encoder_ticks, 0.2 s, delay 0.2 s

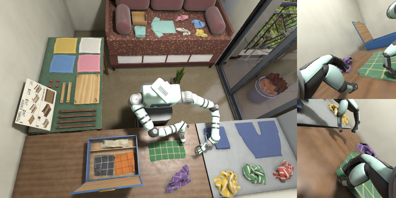R joints 95 -5 -86 81 74 -107 139, 404 208 13, 2 0 -100, 99 10 2, 17, tips 13 24 104, 18 54 105, 4 53 105. L joints 20 73 -17 93 157 -51 -41, 505 315 69, 6 -64 -77, -75 48 -45, 44, tips 13 -11 104, 18 -68 105, 3 -68 105. Torso joints 164. Base. Camera 718 -289 1580, -44 13 -89, 10 99 9
3131,1990,1066,2972,2892,825,3635,17,13,24,104,18,54,105,4,53,105,2270,2880,1855,3109,3831,1469,1579,44,13,-11,104,18,-68,105,3,-68,105,164,0,0,2048

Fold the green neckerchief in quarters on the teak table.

3130,1990,1066,2966,2890,832,3626,0,13,29,104,18,48,105,4,46,105,2271,2879,1854,3108,3832,1469,1579,44,13,-11,104,18,-68,105,3,-68,105,164,0,0,2048
